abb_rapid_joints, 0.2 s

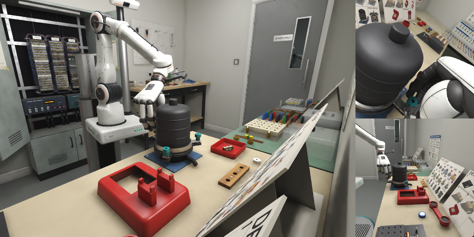R joints -23 -5 129 -64 72 98, 490 35 105, 8 2 -100, 37 -93 1, 15, tips 21 46 176, 35 83 178, 9 82 177, -14 61 79, -31 59 73. Torso joints 465. Base. Camera 1123 -361 361, -74 61 -29, 63 77 1
MoveAbsJ [-23.2,-5.1,129.4,-64.5,71.7,97.5], vmax, fine, tool0;
g_MoveTo 15.2;
Set_thumb [21.3,46.1,175.7];
Set_index [34.5,83.4,177.9];
Set_middle [8.5,81.9,177.2];
Set_ring [-14.5,61.3,79.4];
Set_little [-31.3,59.3,72.5];
Set_torso [464.7];
Set_base [0.0,0.0,0.0];

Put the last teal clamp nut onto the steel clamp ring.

MoveAbsJ [-23.2,-4.6,129.9,-64.6,70.7,98.7], vmax, fine, tool0;
g_MoveTo 0.3;
Set_thumb [23.2,61.2,171.1];
Set_index [32.5,74.0,174.3];
Set_middle [8.3,75.5,174.4];
Set_ring [-14.8,61.8,79.0];
Set_little [-30.7,59.2,72.6];
